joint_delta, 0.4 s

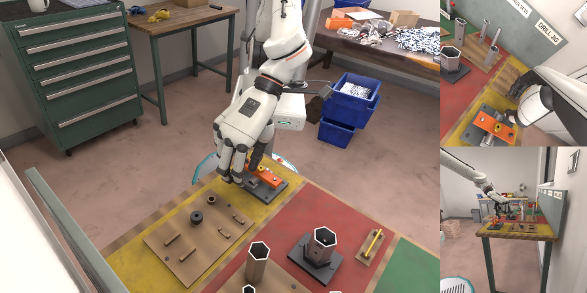R joints -6 4 117 -51 42 57, 619 -11 85, 0 0 -100, 83 -55 0, 39, tips 21 37 177, 34 96 178, 9 97 178, -14 57 94, -30 55 84. Torso joints 430. Base. Camera 1096 -1 556, -76 -12 -64, -17 99 2

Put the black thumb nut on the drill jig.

R571599388554471411506t500497500i500503500m500503500r500500500l501500501 B500500500
